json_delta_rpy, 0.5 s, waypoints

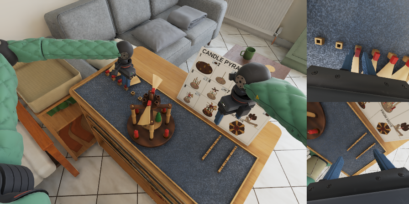R 716 -142 988, 0 0 -100, 84 -55 0, 80. L 710 399 814, -7 0 -100, 6 100 0, 24. Camera 245 -160 1566, 48 38 -79, 63 -77 2

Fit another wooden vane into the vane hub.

{"right": {"position": {"x": 0.3, "y": 0.2, "z": -0.2}}, "left": {"position": {"x": -0.1, "y": 0.0, "z": -16.5}, "rotation": {"roll": 0.1, "pitch": -0.3, "yaw": 0.0}, "grip": 0.00}}
